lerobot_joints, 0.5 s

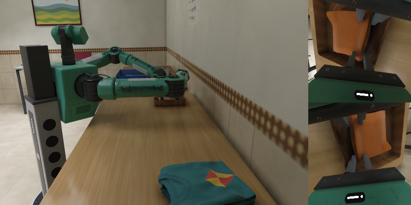R joints 91 45 -91 85 103 -66 -106, 706 -215 43, 18 40 -90, 56 70 43, 24. L joints 109 -15 -116 68 96 -80 40, 628 -150 42, 34 26 -90, -57 -71 -41, 24. Torso joints 474. Base. Camera -428 -1305 497, 62 73 -29, 76 -65 -2
{"right_j1.pos": 90.9, "right_j2.pos": 45.1, "right_j3.pos": -91.4, "right_j4.pos": 85.1, "right_j5.pos": 102.5, "right_j6.pos": -65.5, "right_j7.pos": -105.6, "right_grip.pos": 21, "left_j1.pos": 109.2, "left_j2.pos": -14.9, "left_j3.pos": -116.5, "left_j4.pos": 68.2, "left_j5.pos": 96.5, "left_j6.pos": -79.8, "left_j7.pos": 39.7, "left_grip.pos": 22, "t1.pos": 474.0, "forward.pos": 0.0, "left.pos": 0.0, "turn_left.pos": 0.0}

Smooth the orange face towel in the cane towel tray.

{"right_j1.pos": 93.6, "right_j2.pos": 44.7, "right_j3.pos": -90.9, "right_j4.pos": 84.6, "right_j5.pos": 103.1, "right_j6.pos": -70.9, "right_j7.pos": -104.4, "right_grip.pos": 21, "left_j1.pos": 110.4, "left_j2.pos": -13.6, "left_j3.pos": -113.1, "left_j4.pos": 68.0, "left_j5.pos": 98.6, "left_j6.pos": -81.3, "left_j7.pos": 38.1, "left_grip.pos": 22, "t1.pos": 474.0, "forward.pos": -0.1, "left.pos": 0.0, "turn_left.pos": 0.0}
